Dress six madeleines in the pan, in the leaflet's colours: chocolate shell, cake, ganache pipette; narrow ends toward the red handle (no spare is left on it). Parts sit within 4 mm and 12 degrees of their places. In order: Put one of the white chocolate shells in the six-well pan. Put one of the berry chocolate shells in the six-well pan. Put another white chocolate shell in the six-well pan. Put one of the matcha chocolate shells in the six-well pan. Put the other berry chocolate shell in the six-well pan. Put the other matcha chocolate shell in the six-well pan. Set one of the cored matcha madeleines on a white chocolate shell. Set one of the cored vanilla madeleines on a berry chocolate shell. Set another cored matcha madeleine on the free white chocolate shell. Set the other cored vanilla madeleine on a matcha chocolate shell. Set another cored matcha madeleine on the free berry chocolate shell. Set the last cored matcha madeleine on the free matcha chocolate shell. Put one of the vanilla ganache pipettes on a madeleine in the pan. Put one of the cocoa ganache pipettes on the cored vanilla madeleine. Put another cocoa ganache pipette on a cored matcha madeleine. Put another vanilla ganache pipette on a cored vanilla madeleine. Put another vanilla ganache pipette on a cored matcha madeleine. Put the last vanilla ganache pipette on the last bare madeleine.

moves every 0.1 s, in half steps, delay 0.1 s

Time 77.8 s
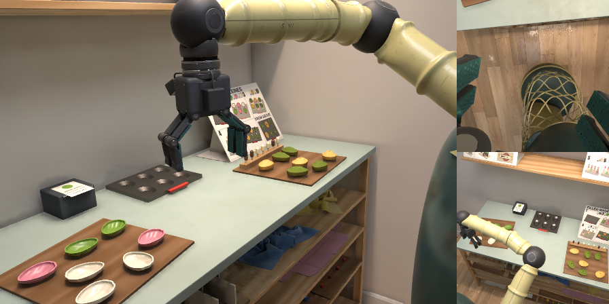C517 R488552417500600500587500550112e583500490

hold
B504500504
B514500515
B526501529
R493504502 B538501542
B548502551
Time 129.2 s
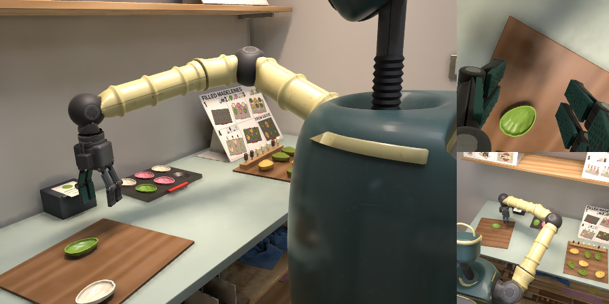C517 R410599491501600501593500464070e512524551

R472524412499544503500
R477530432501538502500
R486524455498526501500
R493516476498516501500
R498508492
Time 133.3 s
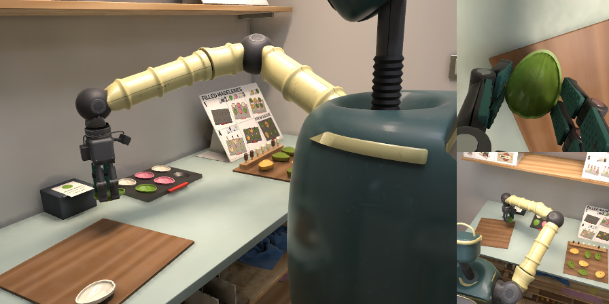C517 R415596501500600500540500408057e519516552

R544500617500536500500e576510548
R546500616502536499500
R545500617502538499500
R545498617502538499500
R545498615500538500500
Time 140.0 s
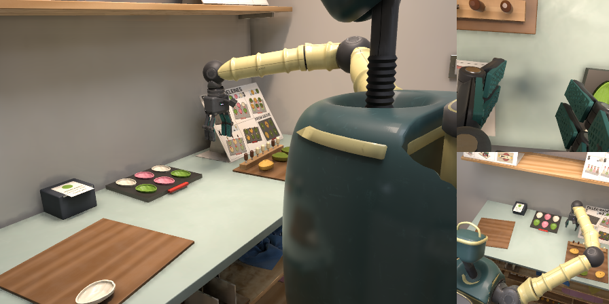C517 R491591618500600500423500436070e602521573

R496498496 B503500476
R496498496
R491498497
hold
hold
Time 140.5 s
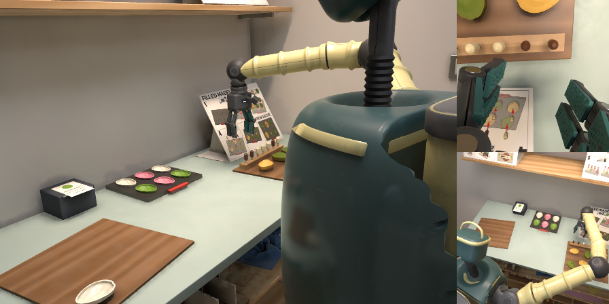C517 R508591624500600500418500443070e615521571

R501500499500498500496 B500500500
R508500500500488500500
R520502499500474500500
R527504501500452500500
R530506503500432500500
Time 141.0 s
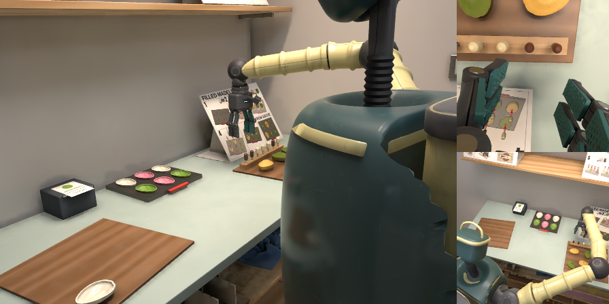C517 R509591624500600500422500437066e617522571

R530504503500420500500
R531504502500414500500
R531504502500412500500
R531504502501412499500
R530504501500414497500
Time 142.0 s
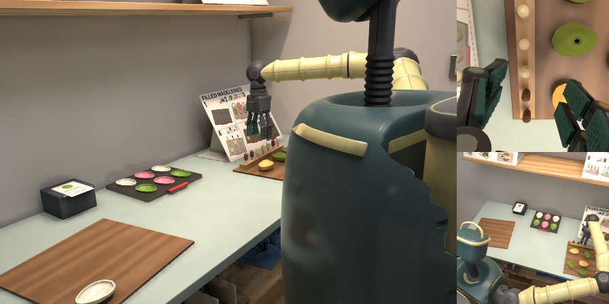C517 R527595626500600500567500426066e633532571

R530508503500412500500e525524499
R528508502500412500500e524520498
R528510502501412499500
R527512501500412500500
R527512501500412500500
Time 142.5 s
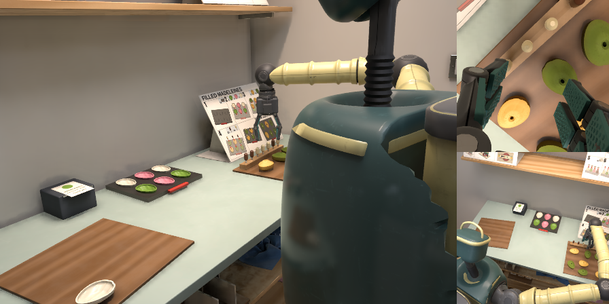C517 R535598627500600500600500501066e641538570

R528512502500412500500
R528512502501418499500
R527514501500428497500
R523514499499450499500
R518510501500472500500
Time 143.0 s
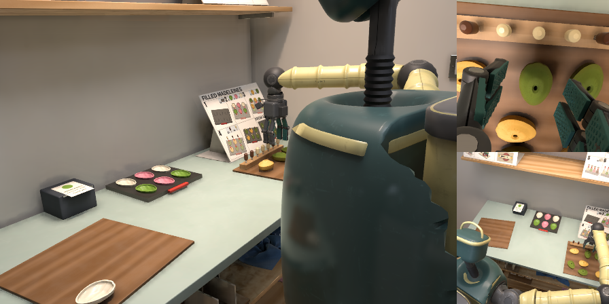C517 R543601627500600500570500571066e647542569

R511506500500486500500
hold
R499498499
hold
R500500500
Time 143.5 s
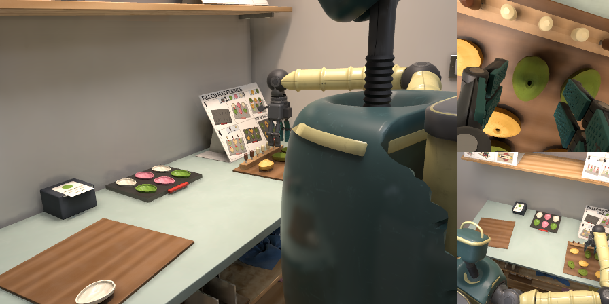C517 R545603627500600500560500580066e650543568

R500514497
R500530494
R500542494
R501544496
R500536497500498500500
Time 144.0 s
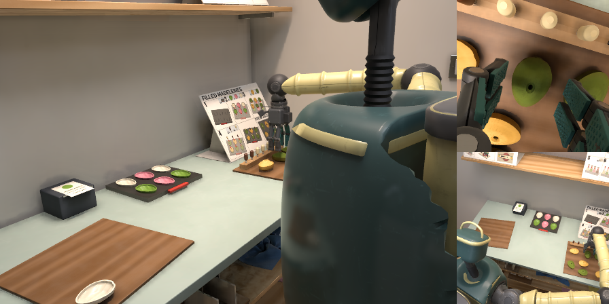C517 R546609627500600500560500580066e650545568

R500526497
R499514499
R499508499
hold
hold
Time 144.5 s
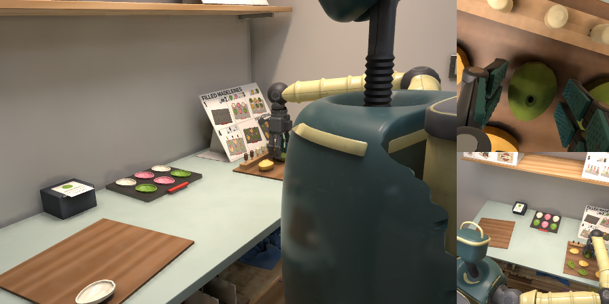C517 R546616627500600500559500581066e650547569

R500498497501500501483
hold
R500500500
hold
hold
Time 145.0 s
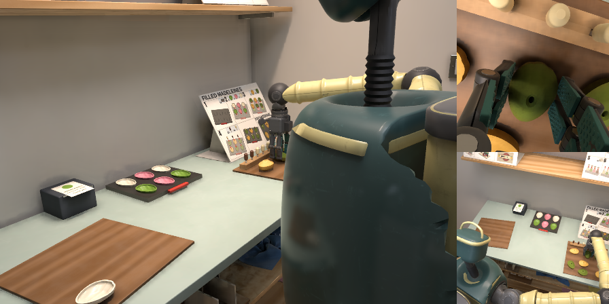C517 R546616627500600500559500581052e650547569

R499500499500500500497
Re499506501
hold
hold
R501486499
R499468499
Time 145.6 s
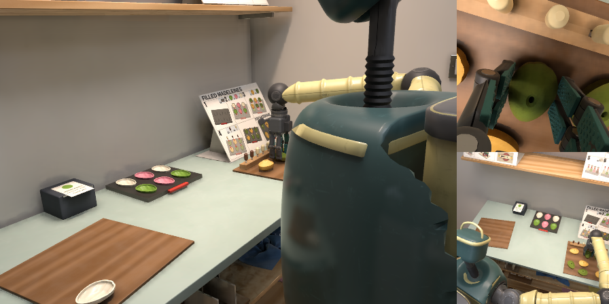C517 R546616627500600500559500581052e650547569

R490438496
R476420491
R447422480
R419438470500502497500
R396462465e423470521
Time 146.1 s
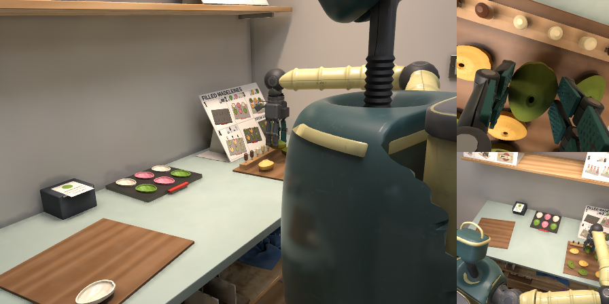C517 R540600625499600500559500581052e647541569

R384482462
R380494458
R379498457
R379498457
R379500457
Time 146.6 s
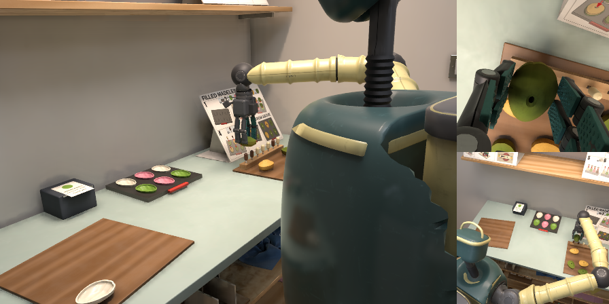C517 R509595614501600500560499580052e622534574

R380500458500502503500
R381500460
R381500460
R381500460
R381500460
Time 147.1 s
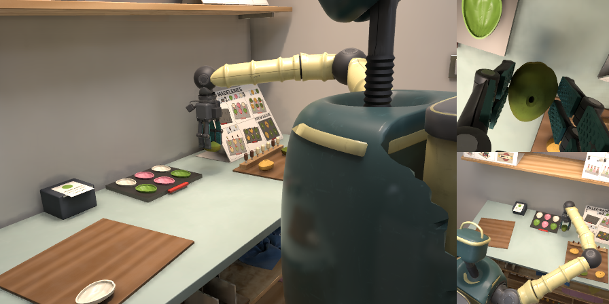C517 R480595604500600500561500579052e592530575

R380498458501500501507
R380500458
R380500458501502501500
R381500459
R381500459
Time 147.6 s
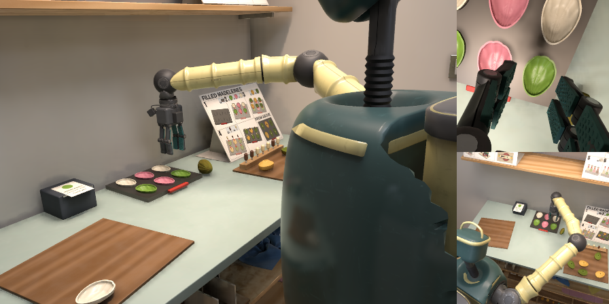C517 R443595591501600500561500579050e560530569

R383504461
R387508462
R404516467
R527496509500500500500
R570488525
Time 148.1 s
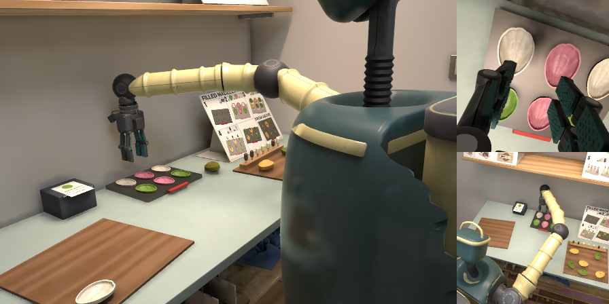C517 R413597580501600500561500579050e529536556

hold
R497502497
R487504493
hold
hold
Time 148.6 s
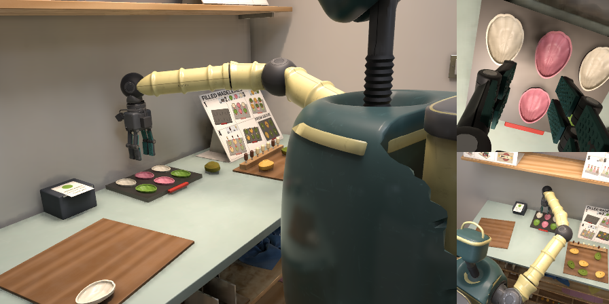C517 R420596583501600500561500579050e538534560

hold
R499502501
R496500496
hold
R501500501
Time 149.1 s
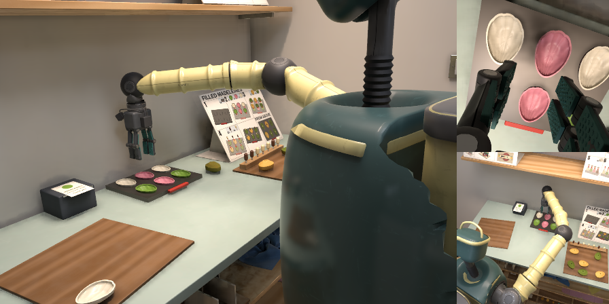C517 R421595584501600500561500579050e538534560

hold
hold
R507498498503512503527
R517500500506526505500
R533498500507546510500
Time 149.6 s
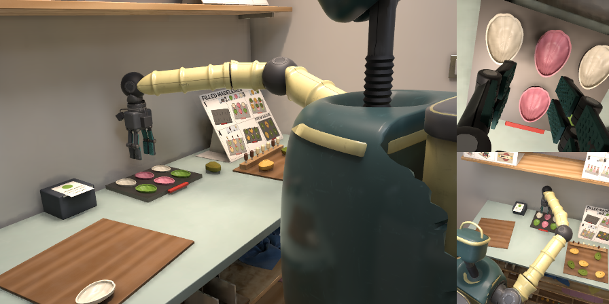C517 R422595584500600500564500577050e539533561

R542498502508566515500e570462519
R550500503506578520500e580448515
R552502503506582522500e582450512
R554502504504582525500e582458512
R553502506501580528500
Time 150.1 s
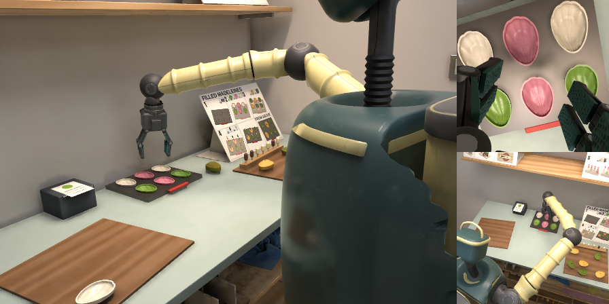C517 R433596584488599511596508525077e558522565

R551502507501580528500
R550502509499578530500
R547502511498574534500
R549504516497572535500
R544504517497568535500
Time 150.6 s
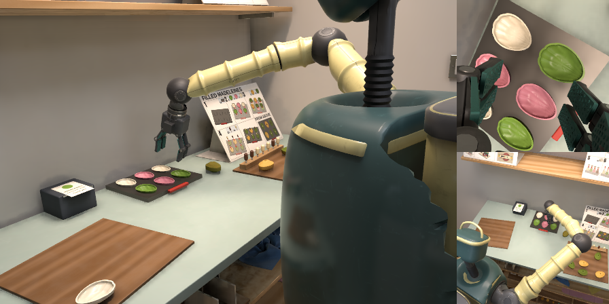C517 R446597586476594525586533461077e578513566

R540506519497566538500
R539506520495564540500e555506508
R542506523494562541500e570556531
R542510526494560547500e581602546
R545514531494562553500e579598539
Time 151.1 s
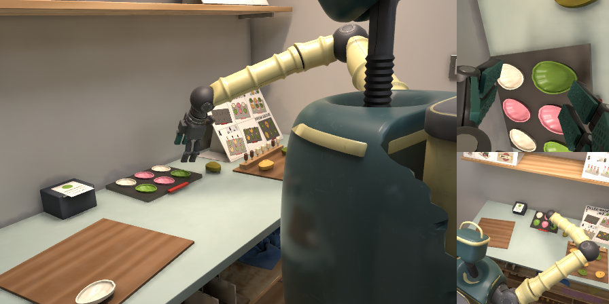C517 R458598592463583542524553418077e594515569

R546514530494562555500e569574524
R546514527495558558500e566570518
R546518527495556561500e564578517
R549522533495552567500
R548522531495546567500
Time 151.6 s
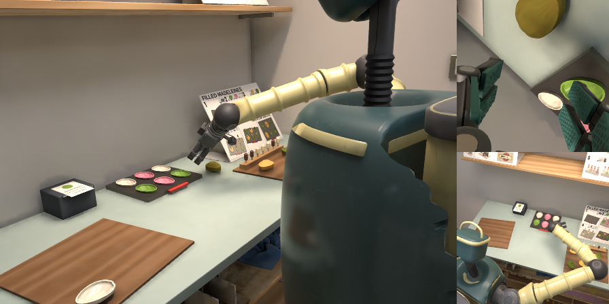C517 R471602600453563562451540423077e614538576

R542518526497538558500e544566503
R533514520499530548500e530550501
R520510514501518534500
R513508510501510520500
R507504504
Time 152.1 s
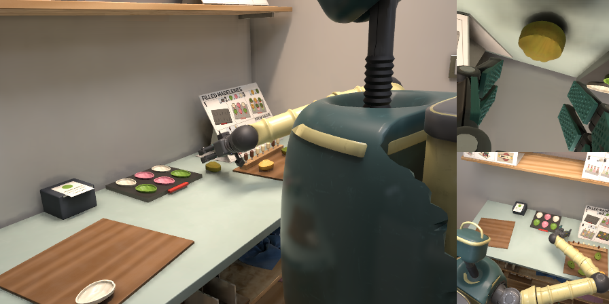C517 R481607607449541576418503443077e626554577

R500502500501502501500
R499500499
hold
R500500500
R496506504
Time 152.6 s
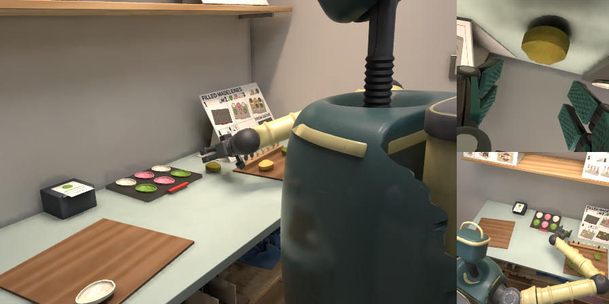C517 R482607607450539577416501445077e627556578

R492516509
R490530513499500501500
R492538517
R493538513
R495532506
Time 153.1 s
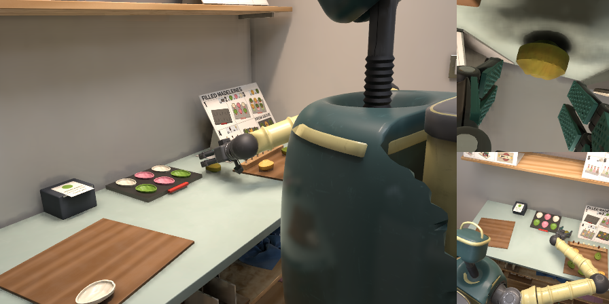C517 R481613610450539577416500445077e624559578

R497522500
R500512500
hold
hold
R500498497500500500473
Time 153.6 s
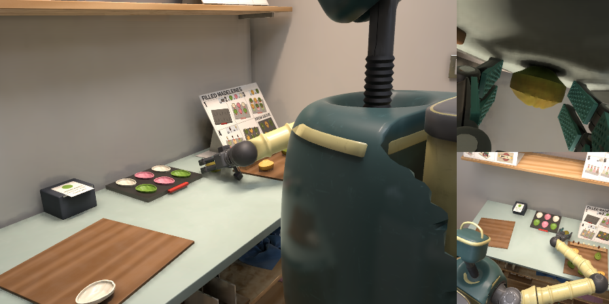C517 R480619611450539577416500445077e623561579

hold
R499498499
hold
hold
hold
hold
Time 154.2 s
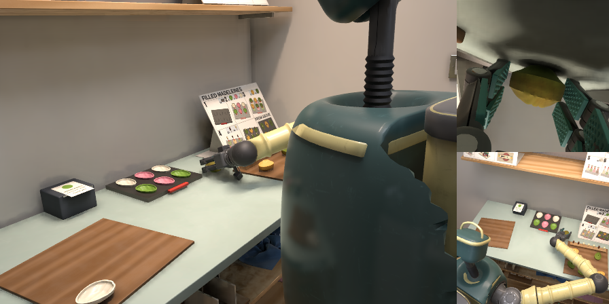C517 R480619611450539577416500445051e623561579

hold
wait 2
R500496500501500499500
R500490500
R499480499
R500474497
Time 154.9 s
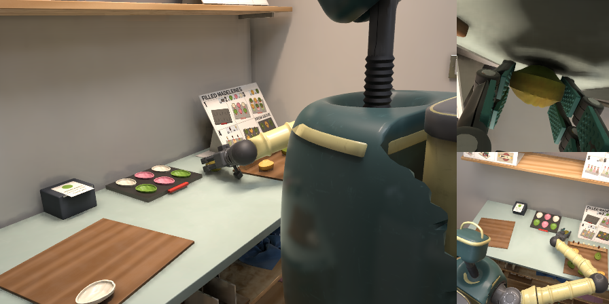C517 R480618611450539577416500445051e623561579

R500472497
R500474497501498496500
R501474493509492481500
R502478486517484467500
R505480477527472451500
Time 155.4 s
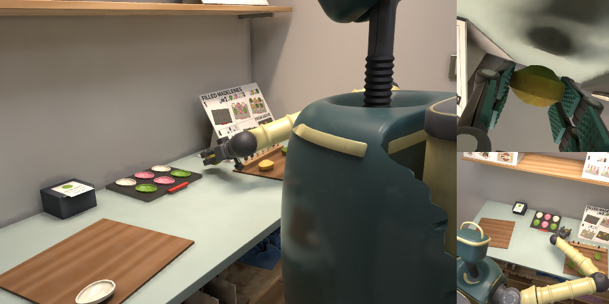C517 R480610610450540577419511442051e624555578

R506482470534464435500
R508484466540458425500e490426488
R507486463544454418500
R509490462544452418500
R509492464543450420500
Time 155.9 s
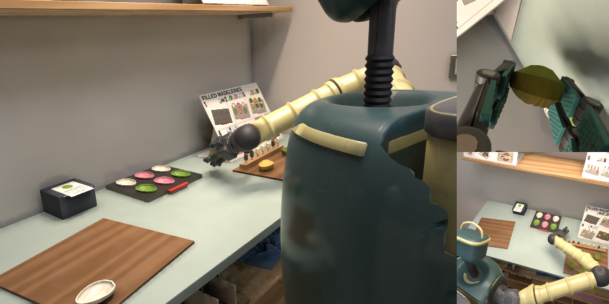C517 R482606601449545573474573437051e622537575

R509496467540452425500
R506498470538454431500
R506500467539452432500e464412466
R506502467541450431500e456408459
R508504469542448429500e443400449
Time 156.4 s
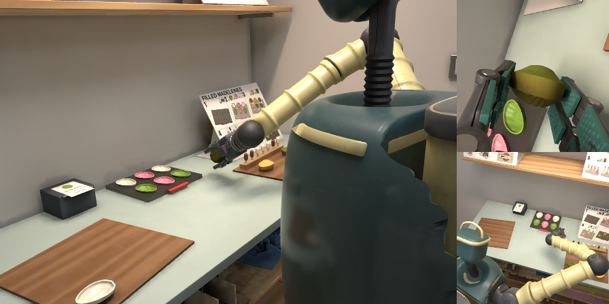C517 R485606592449551569552582477051e614512567

R508506466543446428500e432396441
R506506467542446432500
R506508470538448437500
R506508476534456444500
R505508480531460452500
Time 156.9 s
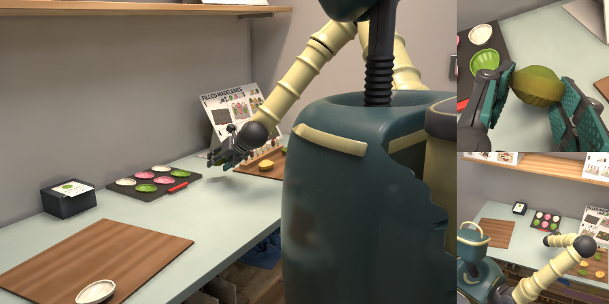C517 R487608584449557565586533539051e597487551

R504510484524468463500
R503514491516478474500
R501514496509488484500
R499514499505494491500
R499510499504498496500
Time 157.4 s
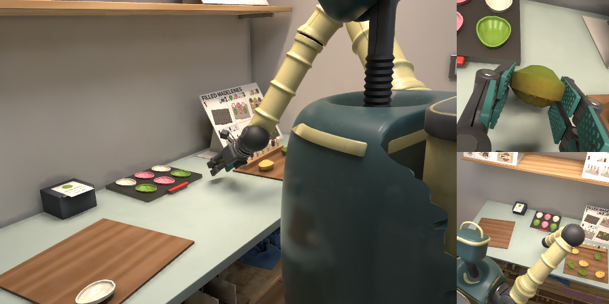C517 R488611581450559563579501561051e583477541

R500506500
hold
R500500500500500500500
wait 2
R500504497499498499500
R501508499
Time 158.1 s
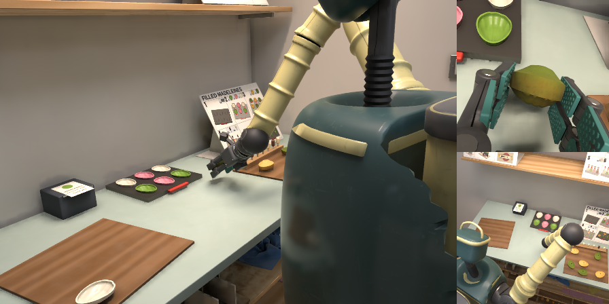C517 R487612582450559564578500562051e581477541

R500512500497500500500
R499518501496500499500
R499520501496500496500e493512510
R500520500496500496500e493510507
R500514500
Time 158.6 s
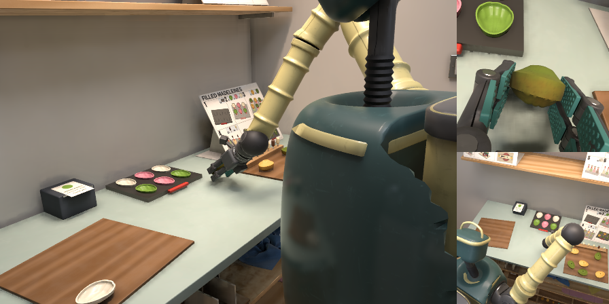C517 R488616582450561562578500563051e580479543

R499508499499500499525
R499504499
hold
hold
hold
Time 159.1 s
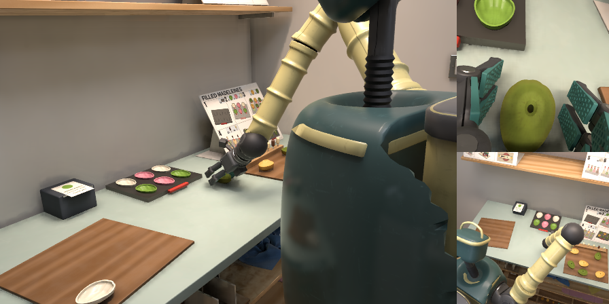C517 R487619582452563561578500562077e578480543

hold
hold
hold
R500492500499500499500
R500484500494500495500
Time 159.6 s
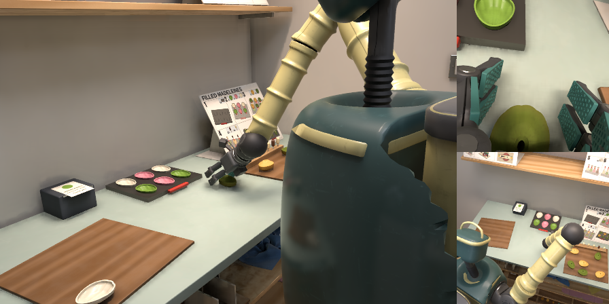C517 R487619582451563561578500563076e578480543

R501474499487500490500
R501468496483500486500
R503472494480500484500e457442418
R503478494481500485500e448452421
R504482496483500484500e435458414
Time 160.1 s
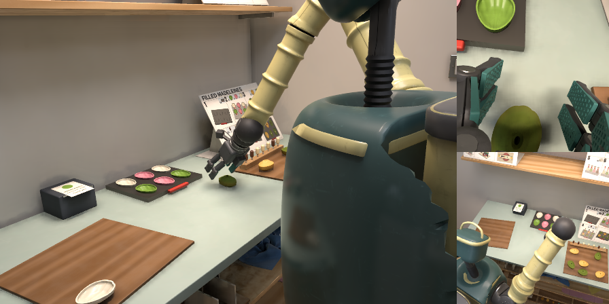C517 R488613581458574552578500563076e573469529

R504484496483500484500
R500484494486502489500
R497488497493502493500
Re468496470
Re486500489
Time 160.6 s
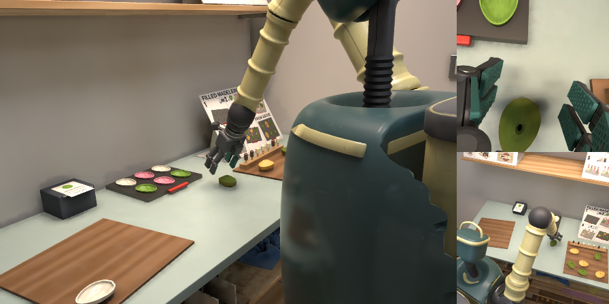C517 R488609580466584542578500562076e555461507

Re490500493
Re493500493
Re493500493
Re494500495
Re496500496
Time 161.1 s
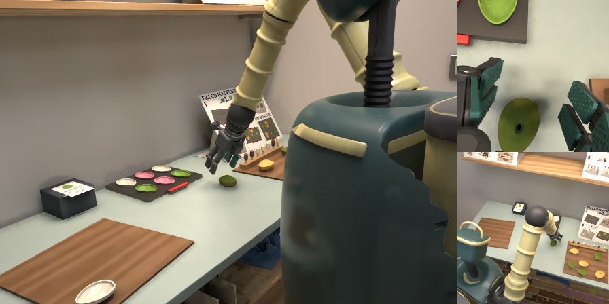C517 R488609580467585542578500562076e552461505

Re494500495
Re494500495
R501496496493500496490
R508488488474500481500e481496474
R512478481461500469500e472498471
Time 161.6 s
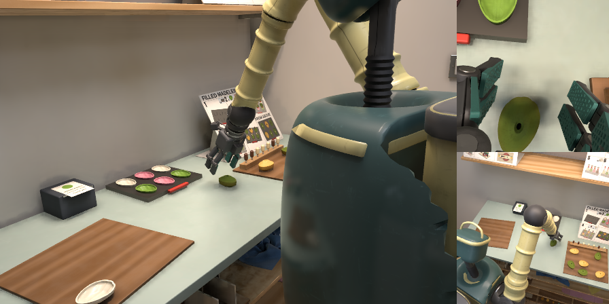C517 R489609580467585541578500562076e550461503

R521478478454502459500e464506480
R519482477454504462500e465516497
R512490481464502471500
R507494487475500482500
R504498493487500490500
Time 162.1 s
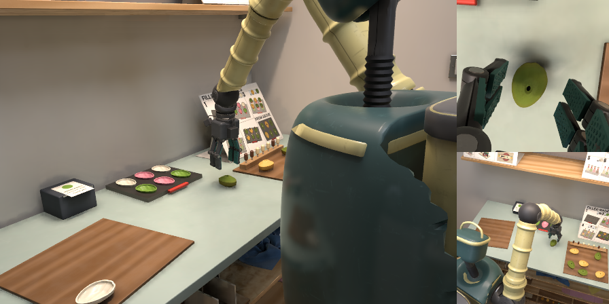C517 R492604575496600506579500561066e543463499

hold
hold
hold
R500518497500502500500
R500536497
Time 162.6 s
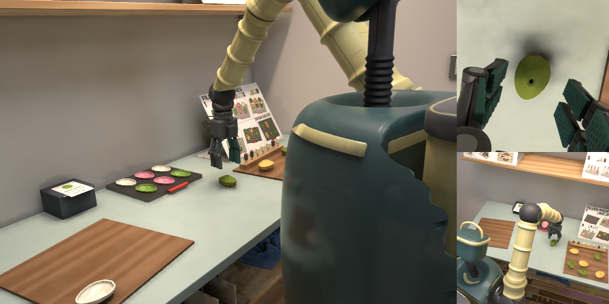C517 R493604574500600500579500561066e542464500

R499548499
R500546500
R501536499
R501526499
R499516499
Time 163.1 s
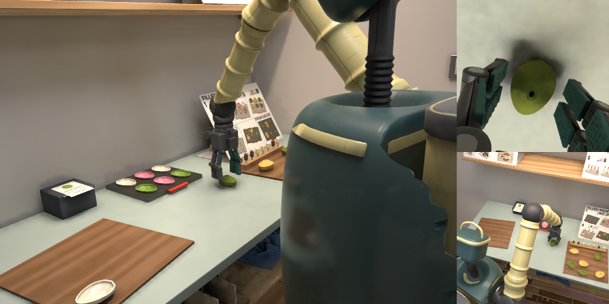C517 R493615573500600500579500561067e538469505

R499508499
R500504500
hold
hold
R501498499500500500482
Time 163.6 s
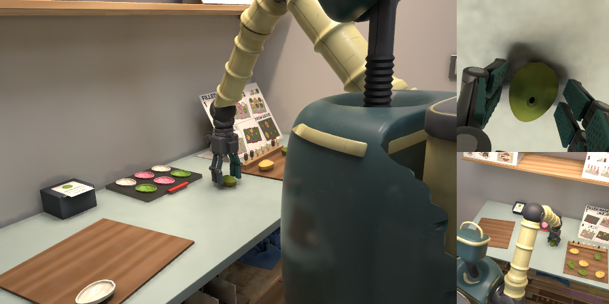C517 R493617574500600500579500561067e537470507

hold
R499500499
hold
hold
R500502500500500500496
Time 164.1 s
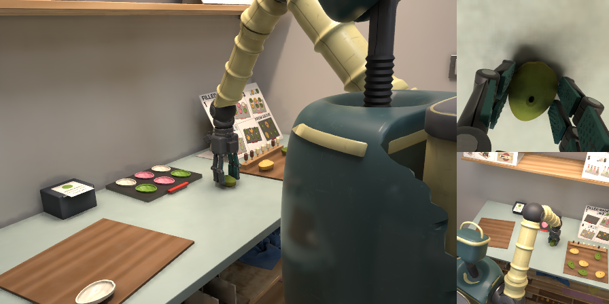C517 R493617573500600500579500561052e537470507

hold
hold
R500488500
R500472500
R492446500
R477428501
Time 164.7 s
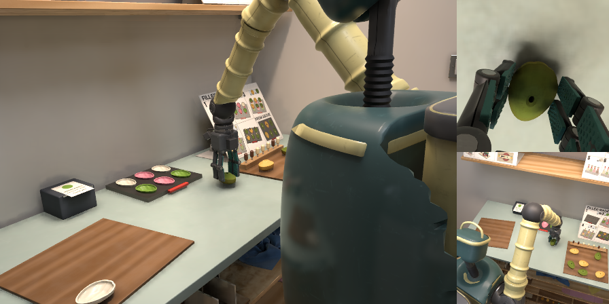C517 R493613573500600500579500561052e538468505

R446426502500498500500
R417434501499494499500
R395452500499492499500
R388470499500492500500
R382484496501490501500e440538496
